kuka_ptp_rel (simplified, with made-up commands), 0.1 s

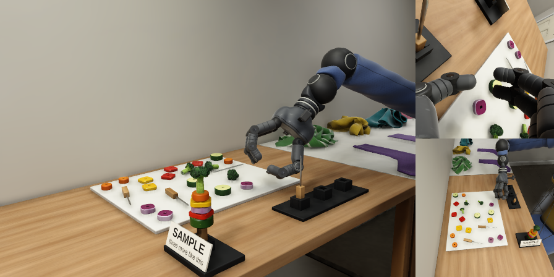R joints 37 58 -30 131 -64 -5 115, 647 -154 86, 33 69 -64, 76 21 62, 24, tips 0 -24 159, 15 22 160, -15 23 160. Torso joints 627. Camera 291 642 349, 52 -82 -21, -85 -53 -4

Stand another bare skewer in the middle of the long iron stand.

PTP_REL {A1 2.64, A2 -1.52, A3 -1.54, A4 -1.07, A5 -2.78, A6 -0.59, A7 -1.59}
GRIP(24.3)
